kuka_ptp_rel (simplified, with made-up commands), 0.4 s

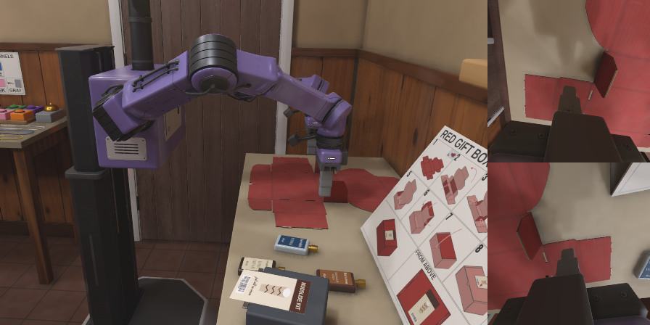R joints 124 26 42 85 -32 -77 59, 567 -178 841, 0 1 -100, 2 -100 -1, 0. L joints 84 36 100 86 -56 -117 89, 564 158 842, 1 -2 -100, 1 -100 2, 0. Torso joints 625. Base. Camera 416 -1096 1245, -6 94 -34, 100 7 2

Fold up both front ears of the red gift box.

R: PTP_REL {A1 11.36, A2 9.25, A3 -7.03, A4 24.00, A5 -9.39, A6 7.03, A7 8.28}
L: PTP_REL {A1 -1.67, A2 13.32, A3 -1.35, A4 23.99, A5 -0.54, A6 2.86, A7 9.30}
